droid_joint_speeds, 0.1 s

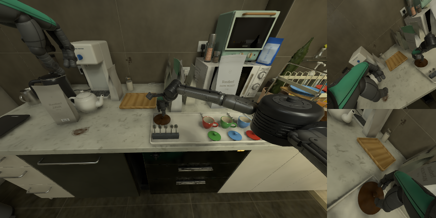R joints 93 15 -95 65 69 -53 37, 656 11 74, 0 0 -100, 93 36 0, 30, tips 15 24 125, 24 69 126, 6 69 125, -10 40 66, -22 39 59. L joints 149 73 -98 122 90 -87 49, 423 249 398, 17 1 -98, -98 0 -17, 23, tips 15 -28 125, 23 -66 126, 6 -66 125, -10 -40 66, -21 -39 60. Torso joints 261. Base. Head 0 30. Camera 138 0 470, 81 0 -59, 0 -100 0

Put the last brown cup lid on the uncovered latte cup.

[-0.15, -0.04, -0.03, -0.09, -0.11, 0.14, 0.02, 0.68, 0.000, 0.000, 0.000, 0.000, 0.000, 0.000, 0.000, 0.000, 0.000, 0.000, 0.000, 0.000, 0.000, 0.000, 0.000, 0.00, -0.01, 0.00, 0.00, 0.00, 0.00, 0.00, 0.76, 0.000, 0.000, 0.000, 0.000, 0.000, 0.000, 0.000, 0.000, 0.000, 0.000, 0.000, 0.000, 0.000, 0.000, 0.000, -0.001, 0.000, 0.000, 0.00, 0.00, 0.00]
